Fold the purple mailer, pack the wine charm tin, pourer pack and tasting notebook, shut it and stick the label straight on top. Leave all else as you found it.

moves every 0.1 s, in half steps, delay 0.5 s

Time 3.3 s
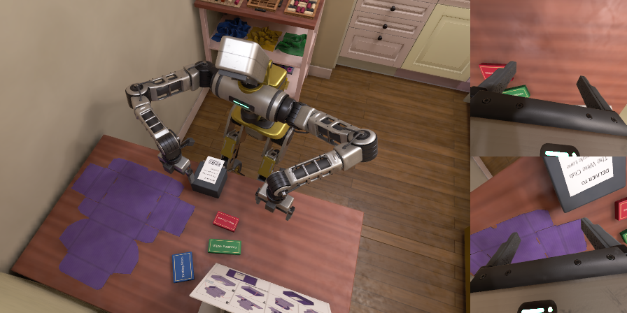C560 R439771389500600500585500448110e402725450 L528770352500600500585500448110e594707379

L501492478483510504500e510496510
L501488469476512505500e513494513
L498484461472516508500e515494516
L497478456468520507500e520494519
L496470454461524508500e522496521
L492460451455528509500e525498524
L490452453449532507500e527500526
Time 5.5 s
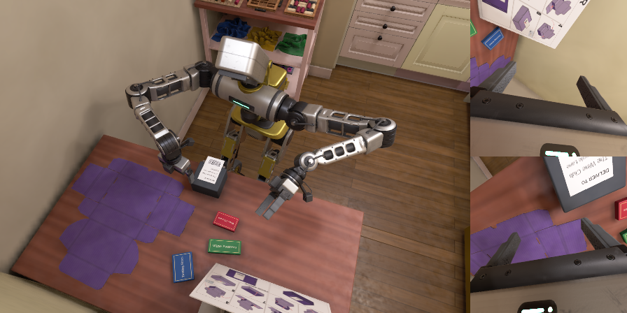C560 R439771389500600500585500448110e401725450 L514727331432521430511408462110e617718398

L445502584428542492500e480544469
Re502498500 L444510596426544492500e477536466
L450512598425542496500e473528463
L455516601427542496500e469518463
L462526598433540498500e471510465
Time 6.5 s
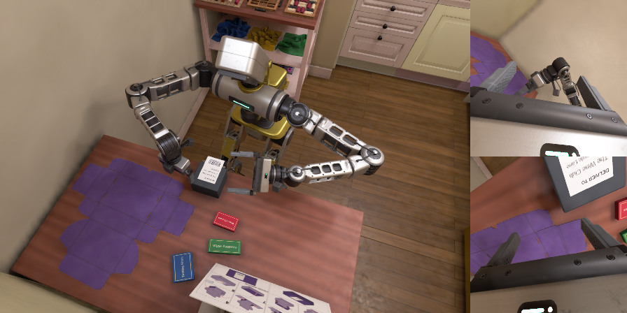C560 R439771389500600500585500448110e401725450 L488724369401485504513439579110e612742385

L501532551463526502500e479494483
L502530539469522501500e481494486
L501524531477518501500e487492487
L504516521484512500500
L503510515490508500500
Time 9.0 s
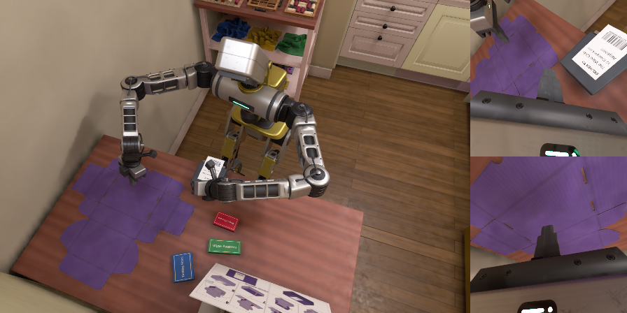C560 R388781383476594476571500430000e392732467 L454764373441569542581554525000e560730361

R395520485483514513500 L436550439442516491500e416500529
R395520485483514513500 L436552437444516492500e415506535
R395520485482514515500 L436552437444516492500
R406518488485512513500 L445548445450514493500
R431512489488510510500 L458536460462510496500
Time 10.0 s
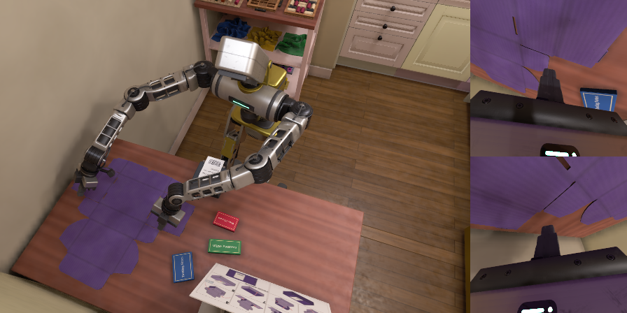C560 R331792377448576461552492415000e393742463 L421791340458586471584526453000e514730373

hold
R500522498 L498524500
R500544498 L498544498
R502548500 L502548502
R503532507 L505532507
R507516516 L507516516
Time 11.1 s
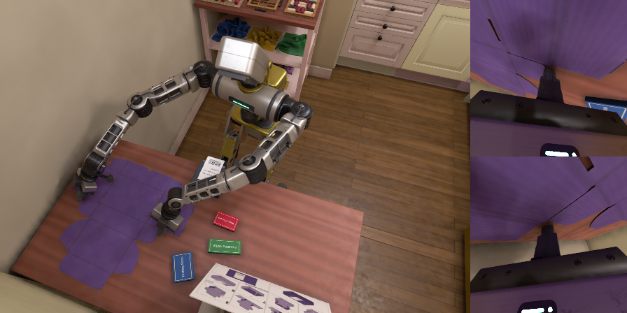C560 R328800376446574460551490414000e395747459 L419800338456583465583523449000e510736376

R511516590510504490500 L488516553508506493500
R510518594512506490500 L486516556508506493500
R510520592512506490500 L483516560509506496500
R513520591513504488500 L481516559509506498500
R515522591513504488500 L480516561509508498500
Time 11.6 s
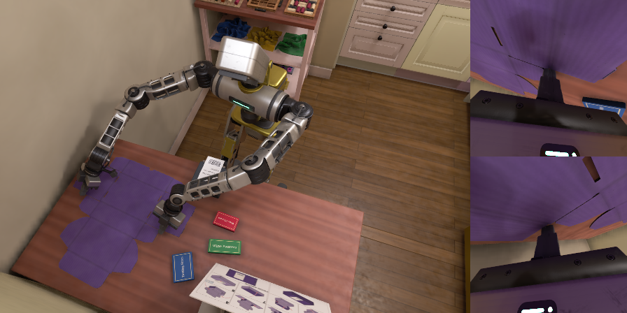C560 R331800383447574459551489415000e390746470 L420800341456582464583522449000e511734375

R516522587510504490500 L478516561509508498500
R518522584511504488500 L478516563511508498500
R518522584511504488500 L476518564511508498500
R519522582511504488500 L473518566511508498500
R520522584511504488500 L475516566
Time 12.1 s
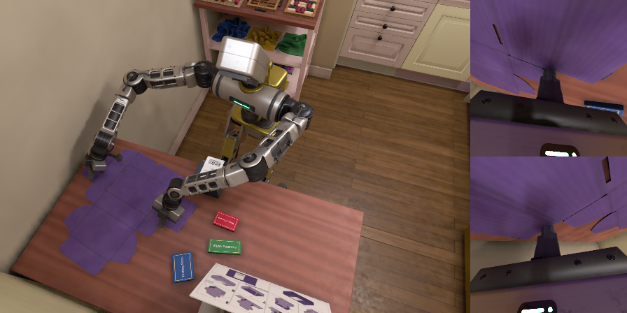C560 R335799402451579464549491413000e387743489 L419800347459584466583520448000e510733376

R517522571513504488500 L481520557511506498500
R512522556 L483520550
R508522539 L486522546511506498500
R503522525508502493500 L490522537
R500522518
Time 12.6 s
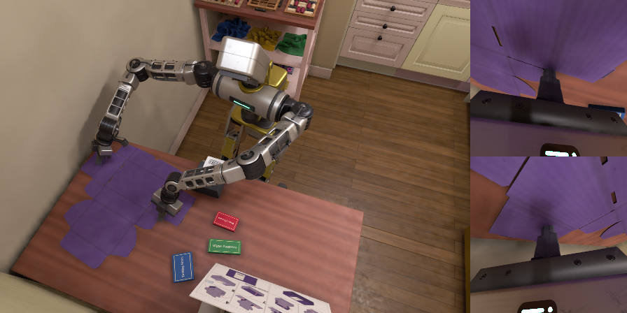C560 R340799421455583467547491412000e388741506 L416799355460585467582518446000e507732378

hold
R499518514 L493518523510502500500
R497500505508504493500 L495504513516496500500
R494482490508504492500 L496490501523488499500
R482474461506504493500 L501482486524482501500
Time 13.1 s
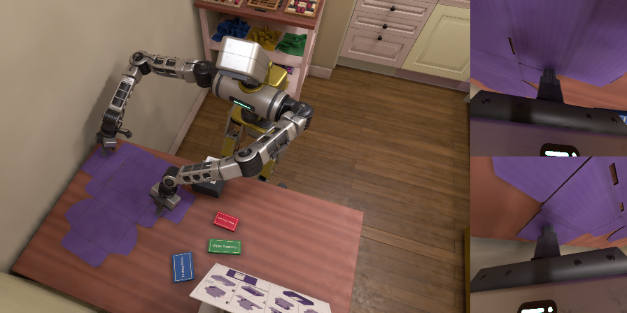C560 R343799430458585470546491412000e389741513 L415799360460586468582518445000e505732380

R474482433506504493500 L511478468524480503500
R469496417506504493500e487494393 L519492459522478501500
R464502414506504493500e497494385 L520502457522480501500
R461504418503504495500 L516508465518484500500
R464506422503504495500 L514512472515486499500
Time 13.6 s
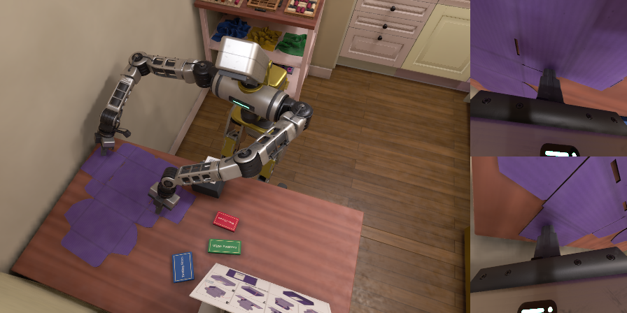C560 R342798430461588473544493411000e389741511 L414799361462589475584522450000e505733380

R474512439503502497500 L509516488508492500500
R484518462502502498500 L505520495
R491524486 L503520505
R498526500500500500500 L504518509
R505518513 L509514516
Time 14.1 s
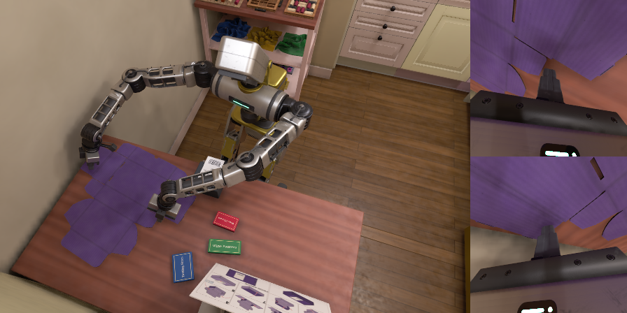C560 R333796409466592479541494409000e387740483 L418797351464592486591531472000e507736378

R513514523 L513514523
R515514532 L511514525503502497500
R514514538503500497500 L507514524503506497500
R516514547505498497500 L501514523503510497500
R522514560 L499514524505514497500
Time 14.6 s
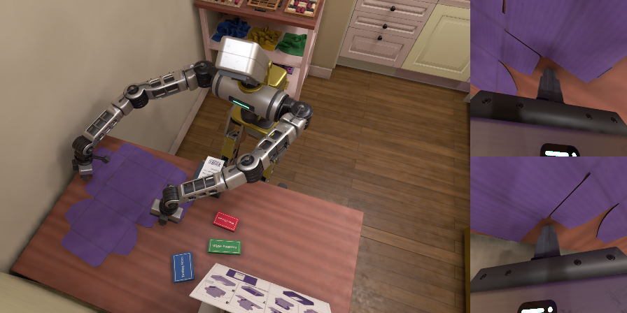C560 R329801400467593481539495408000e391743467 L420800349464592488591533476000e507738378

R524514569505498495500 L496514528505516497500
R523514571 L494514529505516497500
R523514571507498495500 L489514530505516497500
R526514569 L489514530504516499500
R529514566507500495500 L489514532504516499500
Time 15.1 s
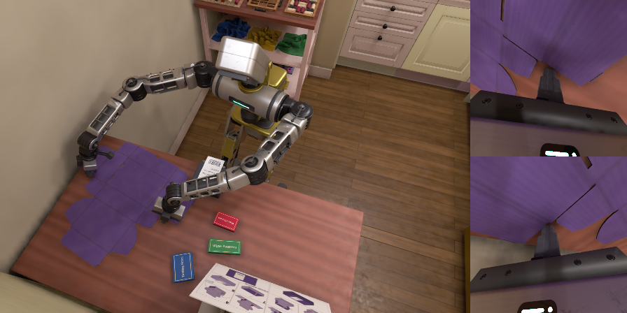C560 R333800405467592479541494409000e388742478 L421800351463592487591533473000e511737375

R529514564505498495500 L487514532504516499500
R524514557505498495500 L487514532504514499500
R518514547 L487514530504512501500
R512514531
R506514520 L491514521
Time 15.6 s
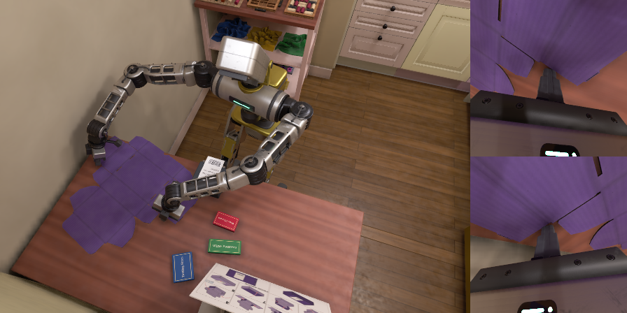C560 R339800420469593479543494410000e387741496 L421800354463592492587532462000e510738376

hold
hold
R499492506 L491492512
R501472504503504495500 L494468507504502499500
R519458506499518485500 L515440489502498498500
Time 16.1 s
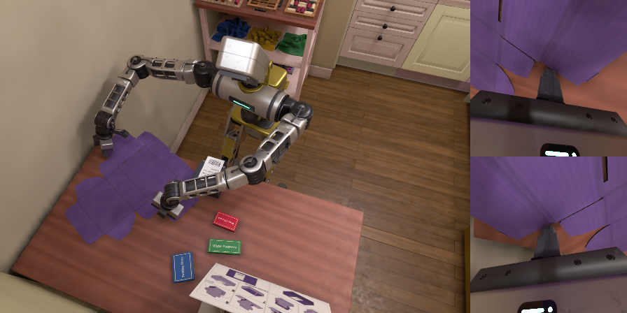C560 R344801430470593479545494411000e388741508 L420800357463593496583531454000e509738376

R545460520496536472500 L543430481500494498500
R562476534494548462500 L572446487499490494500e568442462
R572488546493556458500 L595468498500486492500
R577496552493558456500 L608482503502484492500
R579496552493558456532 L612484502502484490500
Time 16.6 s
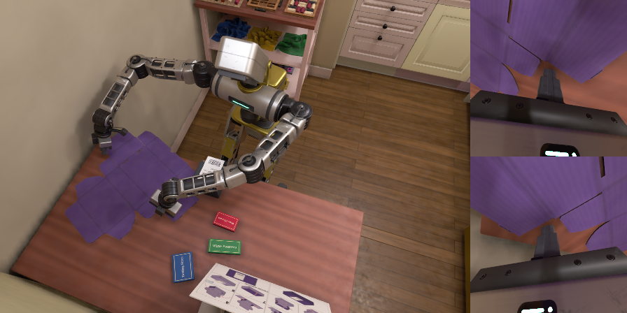C560 R344797431472594481542494409000e388740508 L419796358463593497583531454000e508737377

R578500554494556452500 L610482502500486490500
R578502556495554448500 L608482503500486490500
R579504558497554448500 L608482503500484490500
R579506560497552448500 L610484502500484490500e588472499
R580506563497552446500e553504575 L610482502502484490500e589474505
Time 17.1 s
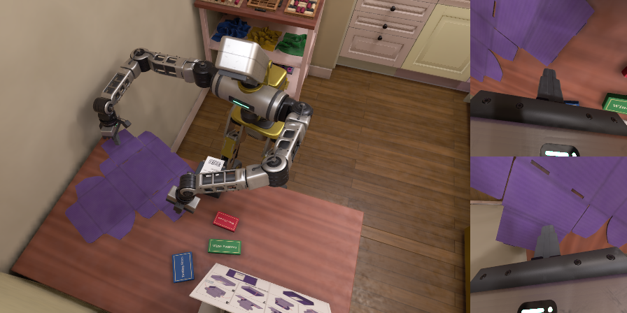C560 R362792441499598482491482402000e390739516 L442785356469595493589527464000e527724367

R577506560495552446500 L610482502502484490500
R565504549495550446500 L610482504500484490500
R549504537497550446500 L610482502500484490500
R532504523497548446500 L608482501500486490500
R519502514496548444500 L608482501500486490500
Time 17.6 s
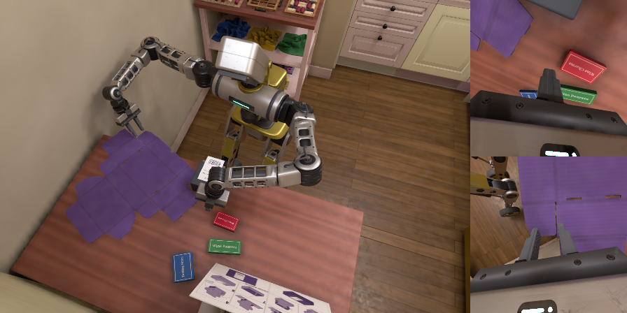C560 R384793457532590470438496421032e399738534 L471780357478597490595519477000e552716364

R511502506496548444500e521508517 L610482502500484490500e585508531
R507502504496548444500 L610482502502484490500e584512537
R506504501496546444500 L610482502502484490500
R502506498496548444500 L610484502501484488500
R501508496494546443500 L610482502501484488500
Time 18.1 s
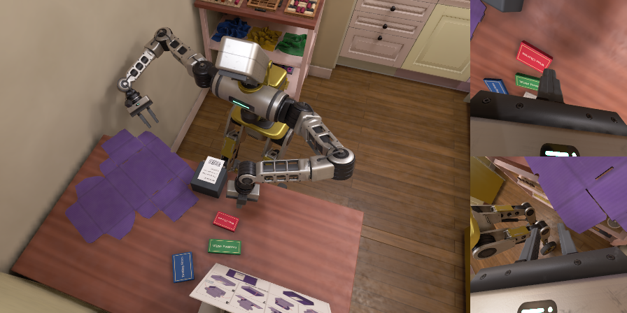C560 R398793467553566446416532457032e413738550 L500775357487598487599512491000e576714367

R497512495492546443500 L606482501500484490500
R495514493492544443500 L588486501500488492500
R495516493490544443500e518524510 L564490500499492494500
R493518492490546443500e526528514 L533494499501494496500
R493518492492544445500e530530515
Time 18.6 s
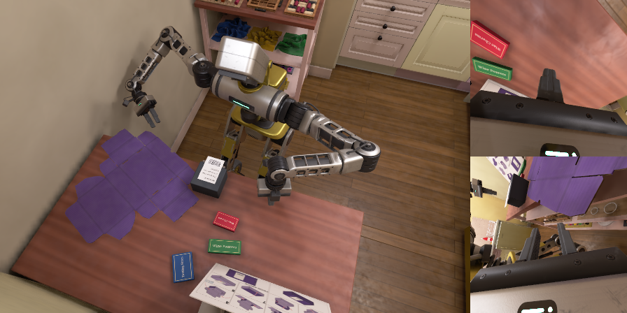C560 R399794468549534420433574490032e418740554 L529770358498599487600503505000e600720377

R495516493493534456500e524524511 L502500498500500498500
R497510495495524468500e513514505
R497506497498514483500e505500503
hold
hold
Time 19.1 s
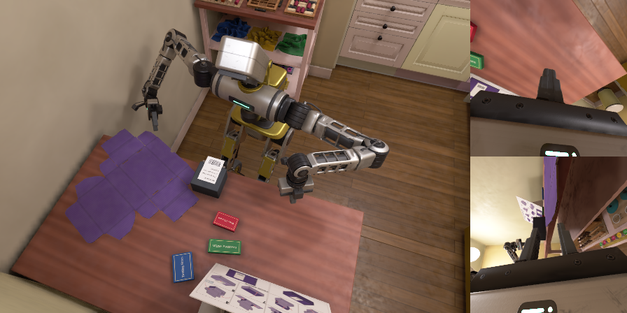C560 R398799466521506403480598502032e423745556 L546767358503599487599499514000e612729386

hold
R503500478e447466472
R504502456e419460451
R504506446e434478455
R503502447e451492461
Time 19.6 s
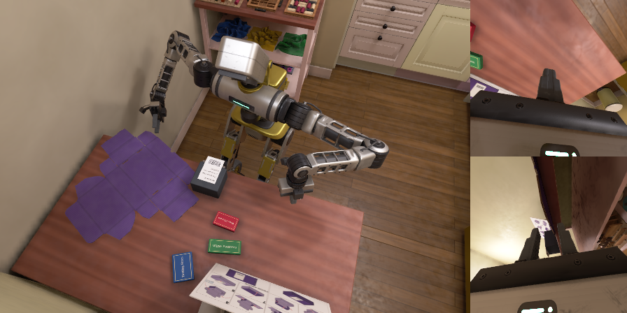C560 R397801465506500400500600500032e426749558 L547767358504599487599498514000e611729386

R505500448e457496462
R504500446e460498460
R504500454e465500464
R504498464e474500470
R501500478
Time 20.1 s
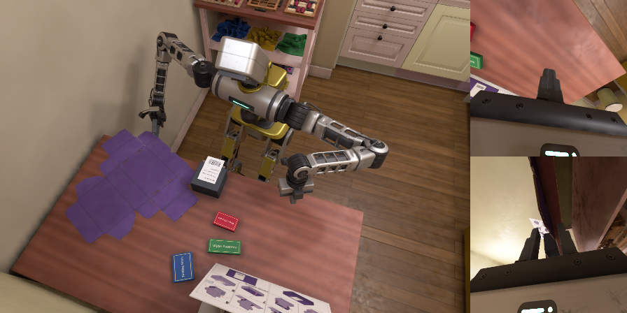C560 R398801456507500400500600500032e414743551 L546767358504599487599498514000e611729386

hold
R500500498
R500500500
R500500500500500500468
hold
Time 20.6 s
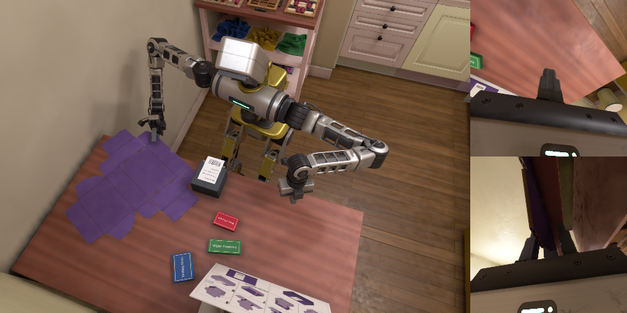C560 R399801444507500400500600500032e404743541 L547767358504599487599498514000e611729386

hold
hold
R500494500
R500482500498500502500
R498466502495500503500e514490519
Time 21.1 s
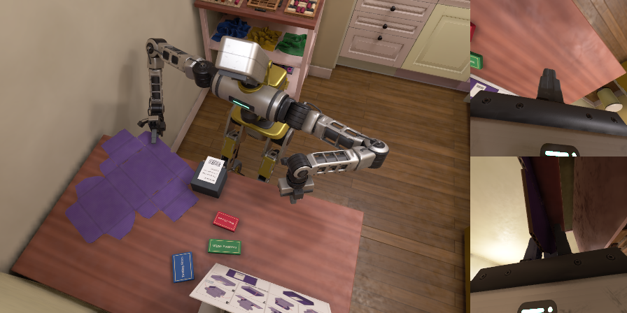C560 R399801444507500400500600500006e403743540 L547767358504599487599498514000e611729386

R500452502493500503500e516486520
R500444502491500502500e519480525
R498440500491500502500e522482523 Le500500500
R498440500491500504500
R498440500491500504500
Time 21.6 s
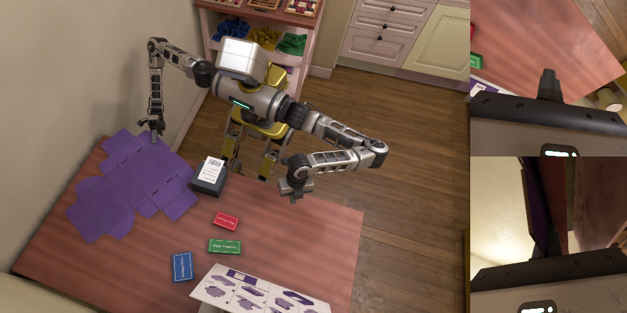C560 R399799444507500400499600500003e404742541 L547767358504599487599498514000e611729386

R500446502491500502500
R500460502493500503500
R500476500
R500488500
hold
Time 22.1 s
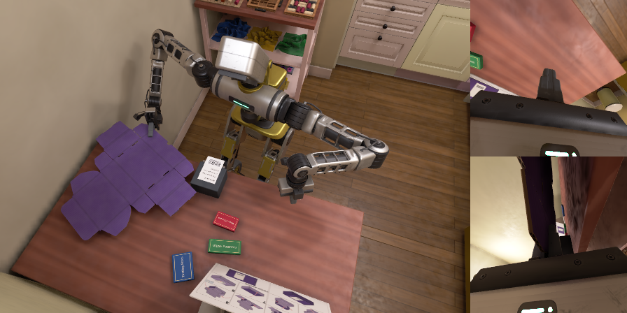C560 R398784444507494400497600494003e410738547 L547767358504599487599498514000e611729386

R500500500
hold
R505498497498496502500
R514496491498490502500
R526494485498484502500
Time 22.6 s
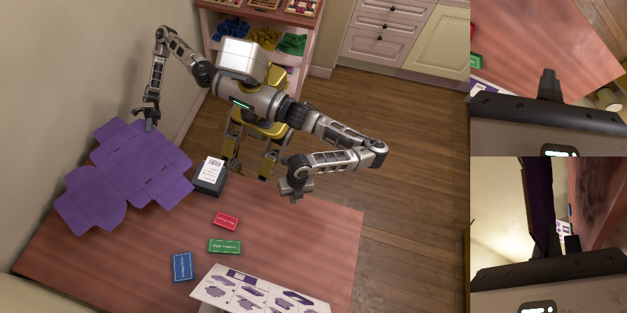C560 R398776444507491401495599491003e414736551 L547767358504599487599498514000e611729386

R538490478496476501500
R544488475496472501500
R545488473498470502500
R545488473498470502500
R547488473496470501500
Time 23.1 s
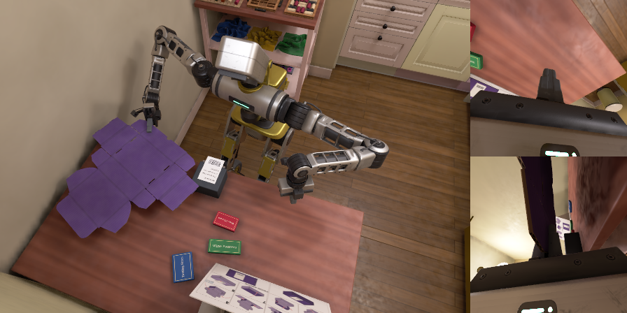C560 R400776443512491401495599490003e413736550 L547767358504599487599498514000e611729386

R547488473496472501500
R544488475497472503500
R544488475497470503500
R545488473498470502500
R540490476496474499500
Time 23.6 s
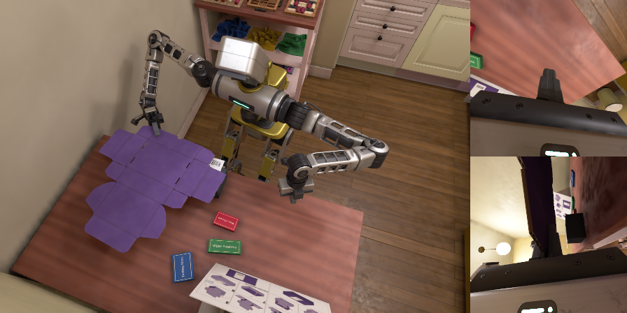C560 R412773436539489408497599487003e406737543 L547767358504599487599498514000e611729386

R532490483496480499500
R519494490498488500500
R509498496
hold
hold
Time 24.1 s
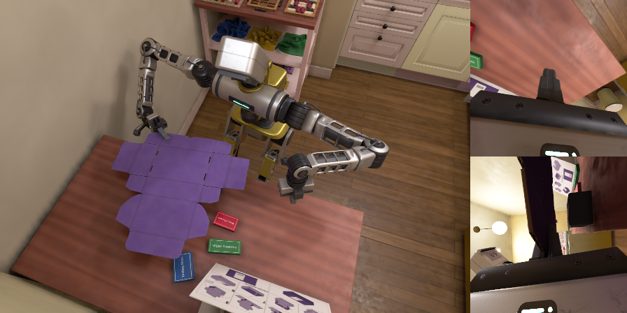C560 R425770428563489423499599485003e399740534 L547767358504599487599498514000e611729386

hold
B499500498
B498500493
B496500485
B493500477
B491500469
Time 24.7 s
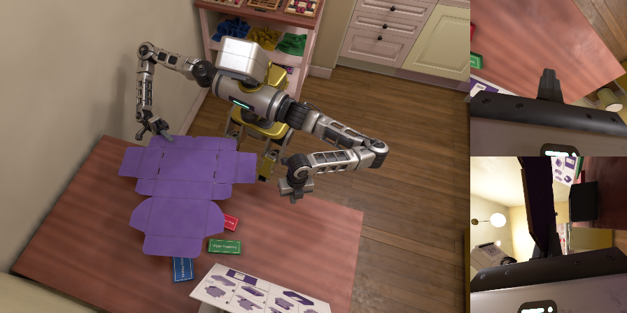C560 R428769426568488428501599484003e396741529 L547767358504599487599498514000e611729386

R500498502 L500500502 B489500462
L498500500 B488501455
B486501448
B484501442
R500498502 B483501437
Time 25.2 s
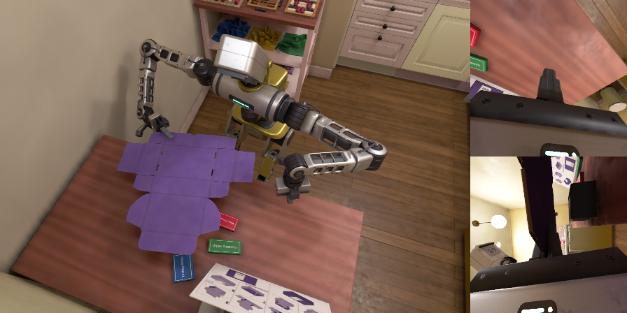C560 R427769431565488425500599484003e399741535 L543767358503599487600498510000e609729383

L500500502 B481501432
B480501427
B479501424
B479502421
R500500500 L498500500 B478502418
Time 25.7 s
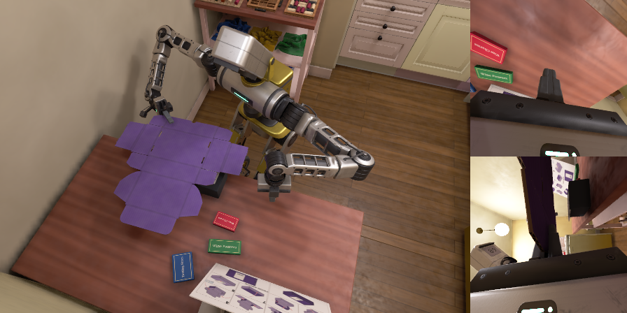C560 R425769453551488415497599485003e416741561 L526767361501599487600498492000e595729374

B477502417
B477502417
B477502417
B477502417
B478501418
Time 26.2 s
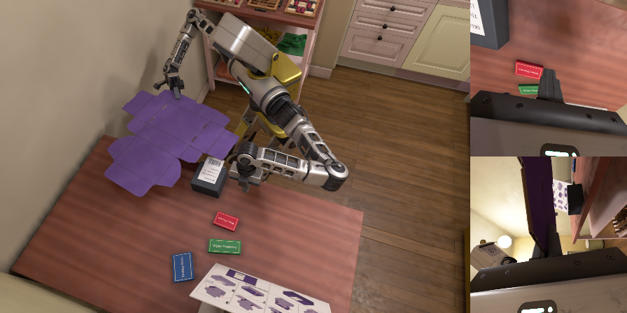C560 R429769487526488404493599486003e450741593 L501767371497599487594498465000e571729364

B479501421
B480502425
B480502428
L502500498 B481501432
B483501438
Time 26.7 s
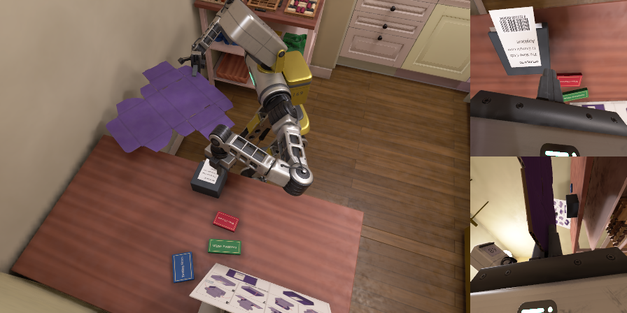C560 R446769523495488401489599489003e498741616 L477767390493599488578498438000e542729361

B485501444
B487501450
B488500456
B490500463
R498498498 L500500498 B492500471
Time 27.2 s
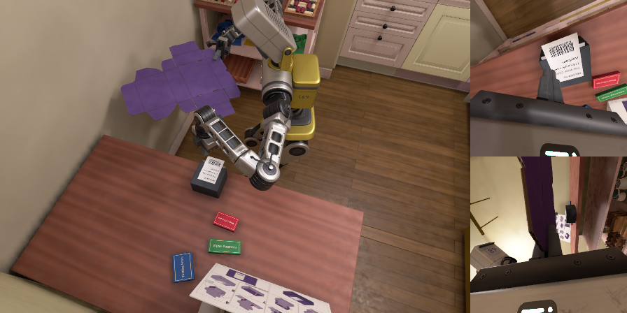C560 R469769548467488406486599492003e546741624 L463767412490599491558498418000e517729367

B494500479
B496500486
R500500500500498502500 L500500498
B494500499
B484500502
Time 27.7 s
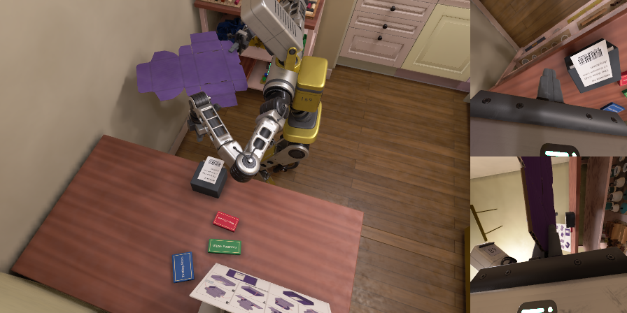C560 R488769561451488414485599495003e576741622 L456767428489599492542498409000e502729374

B471500503
B459500505
B449500506
B442500506
B438499506
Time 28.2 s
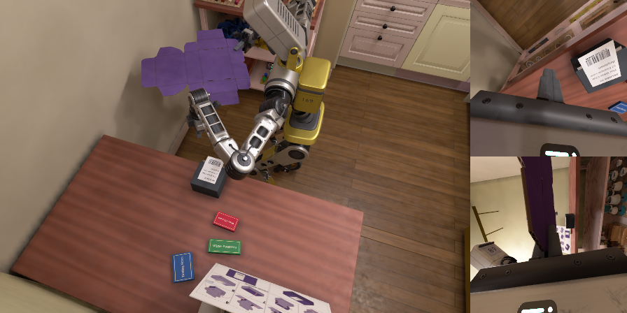C560 R492769564448488415485599495003e584741620 L456767432488599493538498407000e499729376

B436499507
B436499507
B440500507
B446500506
B454500505
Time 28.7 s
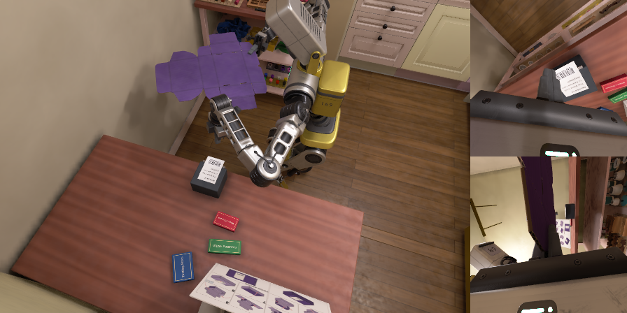C560 R513769556450488414485599495003e603741614 L479767423489599493540498408000e523729368

B464500504
B476500503
B489500501
B498500502
B501500507
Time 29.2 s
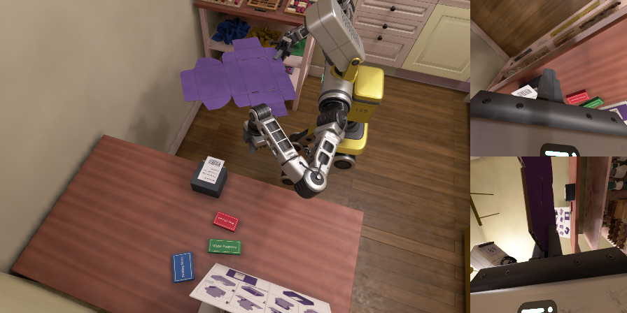C560 R544769545452488413485599495003e632741606 L513767412488599493542498409000e558729358

B501500515
B501500523
B501500530
R498500500 L500500500 B501500536
R498498498 B502500542
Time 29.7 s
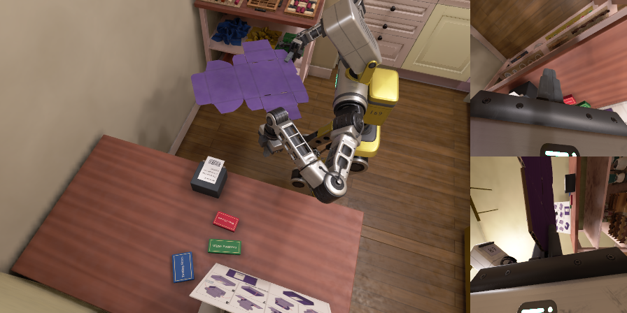C560 R554769541453488413485599495003e642741603 L524767408488599493543498410000e570729354

L502500498 B502500548
B502500554
B502500560
B503500565
R500500500500500500500 B504500569
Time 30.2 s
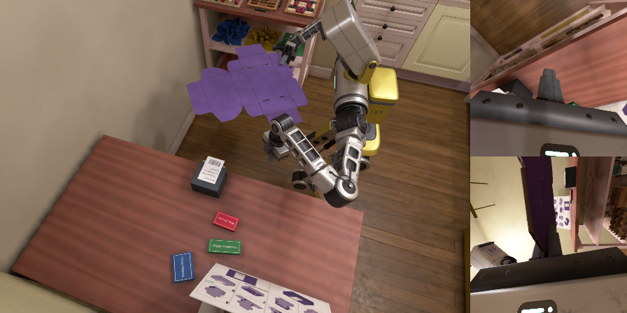C560 R547769535461488409485599493003e629741604 L530767399489599491551498414000e581729350

B504501573
B504501576
B503500579
B503500582
R500500500 B504500583
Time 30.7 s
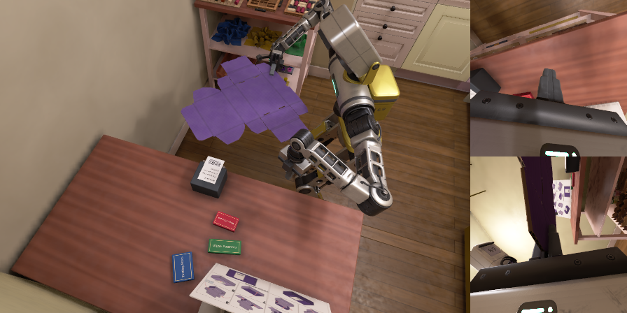C560 R534769517481488403487599490003e600741602 L546767381491599489568498426000e606730343

L500500498 B504500584
B504500584
L502500500500498500500 B504501585
B504501584
L500500500 B504500582
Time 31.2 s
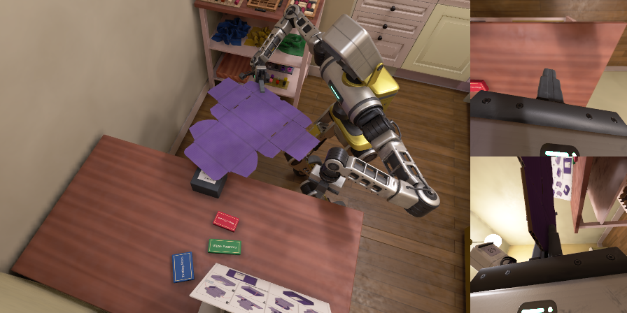C560 R524769489510489401491599488003e562741589 L574767362495599487586498449000e642730344

B504500580
B504500577
B503500574
B503500570
B503500566
